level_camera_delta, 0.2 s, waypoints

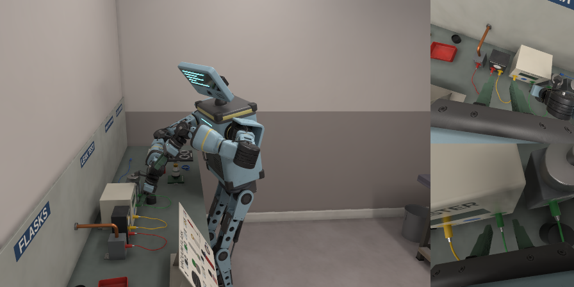R -383 902 1633, -43 90 -4, -11 -1 99, 40. L -253 602 1429, -62 77 -14, -21 1 98, 31. Base. Camera 1776, 1 32 95, 100 -2 0

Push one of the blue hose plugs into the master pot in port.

R510450550500512499500 L500501500500500499500 B500500500
